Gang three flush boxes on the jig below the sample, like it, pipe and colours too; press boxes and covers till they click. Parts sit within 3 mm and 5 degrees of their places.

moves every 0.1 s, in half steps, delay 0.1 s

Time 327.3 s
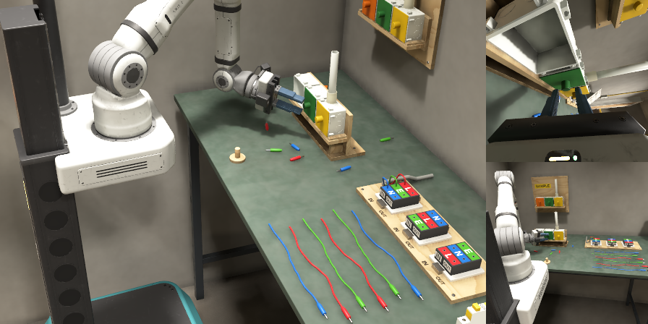C532 R539726680589519459509404475031e482622700

R437490523479482521500
R446492567460466539511
R459494594449456544500
R474498606446450544500
R489504612446446539500
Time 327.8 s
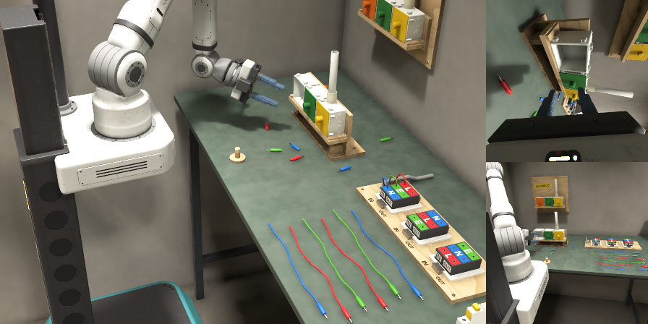C532 R526724698590537478541410517042e467610701

R500508615444444536500
R517514612444442531500
R534520607444442527500
R555526600443440525500
R569530595443438520500
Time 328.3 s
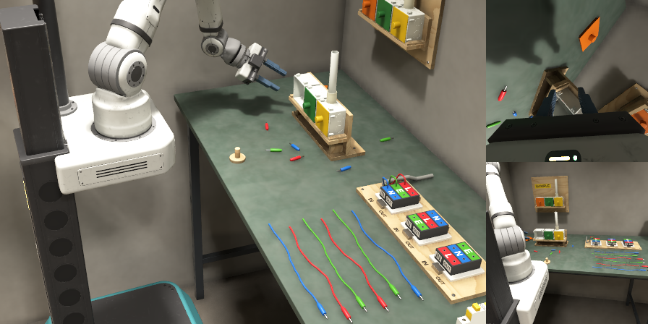C532 R533729727582557500536450579042e466608700

R573532590447434516500
R572530588451432511500
R565528580456434506500
R558524571460440502500
R542518550472456499500
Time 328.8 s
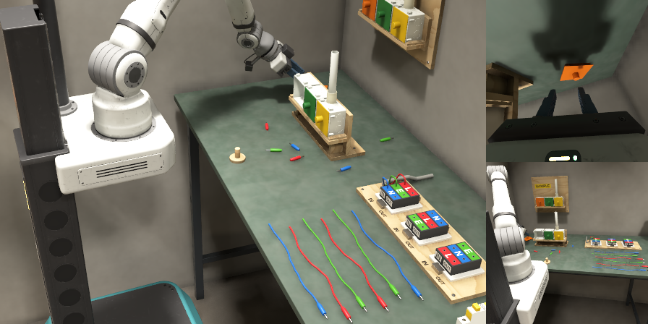C532 R551737750570569517483493598042e477618702

R525510529486472499500
R513504511493486499500
R505502502
hold
hold
